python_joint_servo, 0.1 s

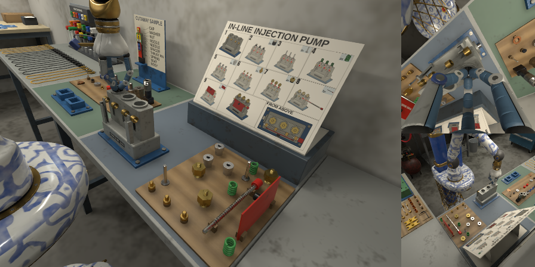R joints -29 12 -5 115 1 53 0, 410 163 980, 0 0 -100, 91 41 0, 4, tips 0 -9 146, 9 5 147, -10 6 146. Torso joints 512. Base. Camera 110 -453 1237, 63 56 -54, 69 -72 7
arm.servo_j([-0.513, 0.205, -0.082, 2.003, 0.013, 0.932, 0.004])
arm.gripper.move(0.004)
arm.move_thumb(0.000, -0.009, 0.146)
arm.move_index(0.009, 0.005, 0.147)
arm.move_middle(-0.010, 0.006, 0.146)
torso.move(0.512)
base.move(0.000, 0.000, 0.000)

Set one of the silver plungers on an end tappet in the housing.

arm.servo_j([-0.513, 0.204, -0.082, 2.003, 0.013, 0.932, 0.003])
arm.gripper.move(0.000)
arm.move_thumb(0.000, -0.005, 0.144)
arm.move_index(0.002, 0.002, 0.143)
arm.move_middle(-0.004, 0.003, 0.143)
